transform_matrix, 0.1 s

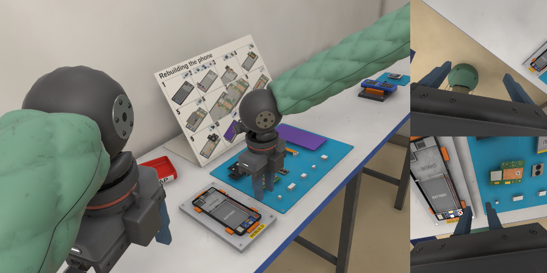R 691 -501 51, 0 1 -100, -38 -92 -1, 29. L 729 -108 243, 0 0 -100, 0 -100 0, 110. Camera 516 69 569, 41 -75 -51, -91 -40 -13
right matrix: 0.925 -0.381 0.000 0.691 -0.381 -0.925 0.007 -0.501 -0.003 -0.006 -1.000 0.051; gripper: 0.029
left matrix: 1.000 0.001 -0.002 0.729 0.001 -1.000 0.001 -0.108 -0.002 -0.001 -1.000 0.243; gripper: 0.110

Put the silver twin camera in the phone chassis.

right matrix: 0.925 -0.381 -0.001 0.685 -0.381 -0.925 0.005 -0.565 -0.003 -0.004 -1.000 0.051; gripper: 0.034
left matrix: 1.000 0.001 -0.002 0.729 0.001 -1.000 0.003 -0.108 -0.002 -0.003 -1.000 0.243
